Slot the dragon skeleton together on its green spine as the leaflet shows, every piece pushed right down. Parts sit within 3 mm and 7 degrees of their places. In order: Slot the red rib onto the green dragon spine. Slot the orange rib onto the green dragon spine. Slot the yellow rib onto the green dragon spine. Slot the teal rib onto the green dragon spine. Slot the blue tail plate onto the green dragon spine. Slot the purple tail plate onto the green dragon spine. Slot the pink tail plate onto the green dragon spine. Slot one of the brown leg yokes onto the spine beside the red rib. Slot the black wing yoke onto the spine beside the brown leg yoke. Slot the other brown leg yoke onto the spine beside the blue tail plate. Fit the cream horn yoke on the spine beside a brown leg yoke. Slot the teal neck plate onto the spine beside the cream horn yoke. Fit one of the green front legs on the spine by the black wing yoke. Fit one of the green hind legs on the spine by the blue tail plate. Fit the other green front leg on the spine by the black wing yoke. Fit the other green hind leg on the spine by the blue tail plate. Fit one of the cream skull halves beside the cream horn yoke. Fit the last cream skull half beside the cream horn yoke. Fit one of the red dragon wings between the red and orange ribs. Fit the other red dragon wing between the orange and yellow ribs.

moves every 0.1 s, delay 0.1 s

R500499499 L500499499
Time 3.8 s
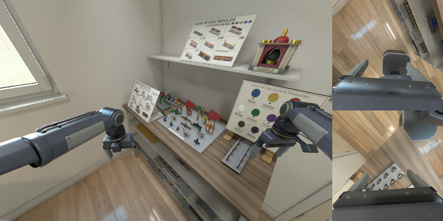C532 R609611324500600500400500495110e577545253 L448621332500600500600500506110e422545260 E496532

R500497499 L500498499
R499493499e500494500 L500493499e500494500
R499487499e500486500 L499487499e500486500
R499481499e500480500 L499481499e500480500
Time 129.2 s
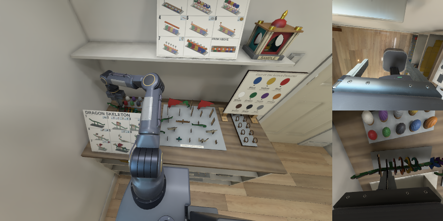C549 R414653391500600500598500481003e484583356 L386614192500600500508500600110e453537156 E414549

hold
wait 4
R500500499500499500500
R500503498
R500505498
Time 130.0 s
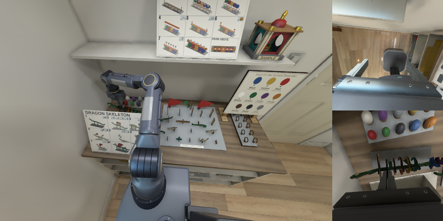C549 R415654391500600500598500481003e484583356 L386614192500600500508500600110e453537156 E414549

R501506499
R501507499
R501508499
R501507499
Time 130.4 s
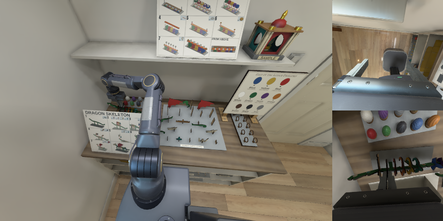C549 R414657390500600500598500481003e484585357 L386614192500600500508500600110e453537156 E414549

R501507499
R501507499
R500505499
R501501499
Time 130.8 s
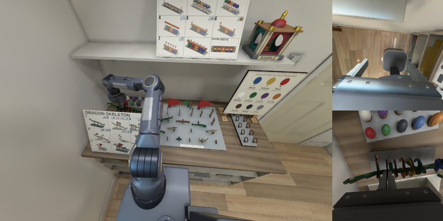C549 R414660390500600500598500481003e484587358 L385614192500600500508500600110e453537156 E414549

hold
hold
R501500499500500500510
hold
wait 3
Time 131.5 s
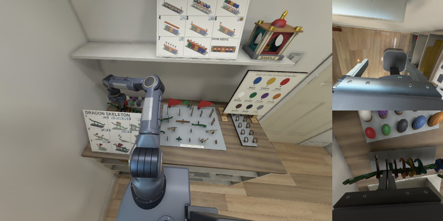C549 R414660390500600500598500481007e484587358 L385614192500600500508500600110e453537156 E414549

hold
R501498499
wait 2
R501486499e499490496
R502474499500501500500
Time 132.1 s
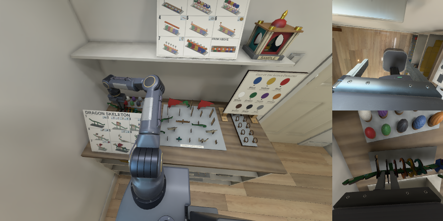C549 R414661390500600500598500481013e484587358 L386614192500600500508500600110e453537156 E414549

R508471498500506500500
R517475498500513500500
R530484496500517501500
R542494494500518501503
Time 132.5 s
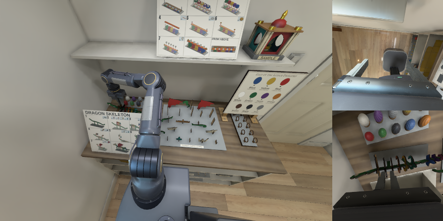C549 R418650390500600500596500472013e487579354 L386614192500600500508500600110e453537156 E414549

R548503493500517500500
R551507492500518500500
R552509492500518500500
R553509492500518500500
